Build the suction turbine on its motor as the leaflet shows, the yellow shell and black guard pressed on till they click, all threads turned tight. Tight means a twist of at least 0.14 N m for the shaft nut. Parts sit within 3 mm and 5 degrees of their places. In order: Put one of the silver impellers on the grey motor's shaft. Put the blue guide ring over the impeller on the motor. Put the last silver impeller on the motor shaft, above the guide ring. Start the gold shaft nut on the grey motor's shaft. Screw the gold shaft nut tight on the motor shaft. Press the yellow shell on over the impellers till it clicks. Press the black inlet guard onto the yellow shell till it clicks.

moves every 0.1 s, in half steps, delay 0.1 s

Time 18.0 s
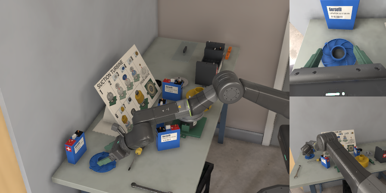C535 R449773534425563518523500597082e575696545

R495516502
R497514503500500500500
R499510502500500500467
R502504501
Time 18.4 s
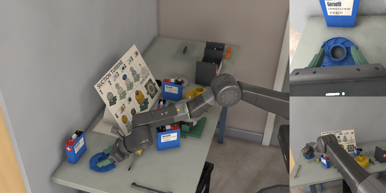C535 R448777534424563518523500597069e574699546

R502500501
hold
hold
R506488500
R515472499
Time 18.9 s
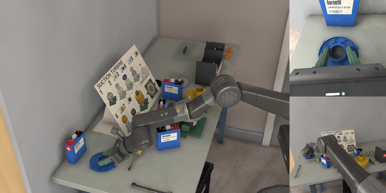C535 R447778534424563518523500597045e574700546

R529446502
R544428508500502500500
R556418517500508500500
R566420523501514498500
